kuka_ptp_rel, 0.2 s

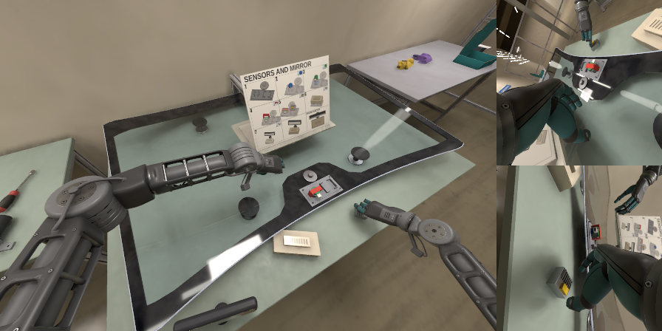R joints -4 63 -6 92 99 -38 -102, 545 -467 907, 61 -18 -77, 30 95 1, 39, tips 16 10 124, 15 84 125, 6 43 74, -10 40 66. L joints 82 22 -92 85 -110 41 161, 623 -45 1018, 42 7 -90, -18 98 -1, 51, tips 15 -14 124, 21 -79 125, 4 -80 126, -13 -80 122. Torso joints 413. Base. Camera 234 6 1569, 60 5 -80, 8 -100 0

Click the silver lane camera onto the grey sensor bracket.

R: PTP_REL {A1 0.41, A2 -1.38, A3 -0.67, A4 -1.14, A5 -0.28, A6 0.14, A7 -1.34}
R: GRIP(39.4)
L: PTP_REL {A1 0.02, A2 0.12, A3 -0.01, A4 0.12, A5 0.01, A6 0.03, A7 -0.01}
L: GRIP(50.3)
